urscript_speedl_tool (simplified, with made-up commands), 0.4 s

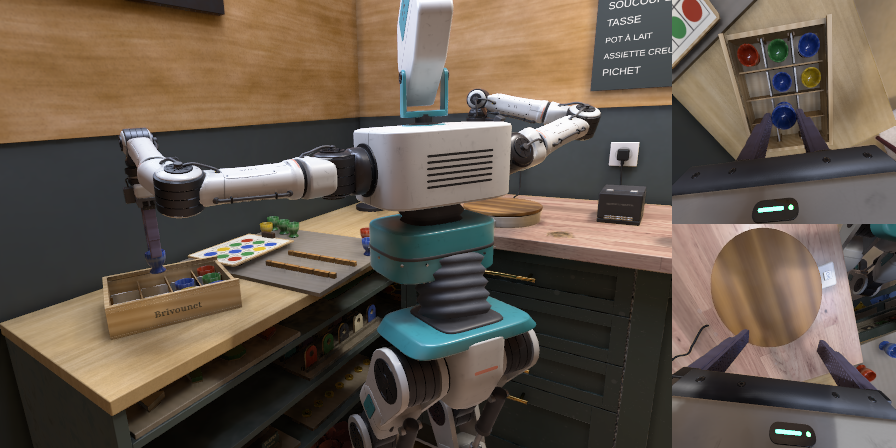R 449 244 1442, 0 100 0, -92 0 -39, 128. L -457 304 1025, 0 100 1, 48 0 -88, 46. Base. Camera 457, -1 25 97, 100 5 0

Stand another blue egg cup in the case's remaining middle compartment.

right: speedl(in_tool([0.000, 0.000, 0.000, 0.00, 0.00, 0.00]), a=5)
right: rq_move(0)
left: speedl(in_tool([-0.027, 0.011, 0.026, 0.00, 0.00, 0.00]), a=5)
left: rq_move(184)
set_base([0.000, 0.000, 0.000])
